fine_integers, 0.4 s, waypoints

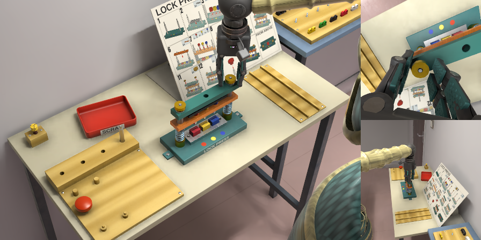R 695 -264 177, 0 0 -100, 63 78 0, 37. Base. Camera -97 509 1117, 56 -43 -71, -61 -79 0
69454,-26391,17678,-10483,-29603,63,3672,0,0,0

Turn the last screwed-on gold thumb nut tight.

69456,-26391,17690,1973,-31363,46,3675,4,2,-2
